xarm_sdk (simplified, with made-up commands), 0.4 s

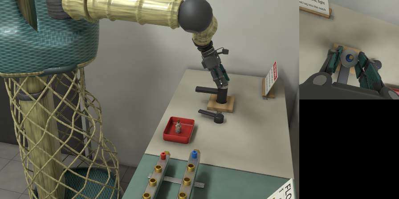R 762 -152 129, 44 -23 -87, -45 -89 1, 46. Base. Camera 202 -1614 842, 12 87 -47, 99 -14 0
arm.set_servo_cartesian([761.8, -152.2, 129.0, 179.1, -30.0, -26.1])
arm.set_gripper_position(348)
base.move(0.0, 0.0, 0.0)

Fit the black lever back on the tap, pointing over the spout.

arm.set_servo_cartesian([760.5, -150.1, 135.2, 179.1, -30.0, -26.1])
arm.set_gripper_position(627)
